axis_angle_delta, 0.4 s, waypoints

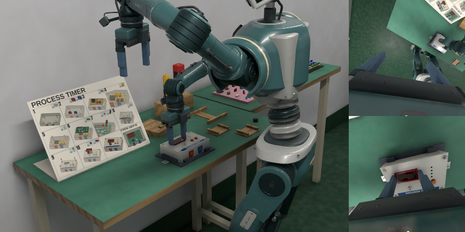R 361 41 61, -3 1 -100, -28 -96 0, 57. L 320 344 439, 0 0 -100, 0 -100 0, 110. Base. Camera -424 1418 818, 46 -80 -38, -87 -48 -4

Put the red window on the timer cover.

right position: 0.0 -0.1 -0.8; rotation: -0.99 0.08 0.14 0.1; gripper: 4.7
left position: 0.2 0.0 -0.1; rotation: -0.33 0.95 0.01 0.1
base: 0.0 0.0 0.0
